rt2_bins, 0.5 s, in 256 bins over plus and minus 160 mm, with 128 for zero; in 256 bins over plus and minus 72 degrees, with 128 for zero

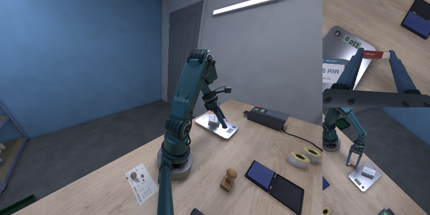R 245 185 109, 57 -19 -80, -31 -95 1, 52. Camera -13 -310 435, -12 88 -47, 99 14 0

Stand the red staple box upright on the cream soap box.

0 135 180 130 128 129 165 122
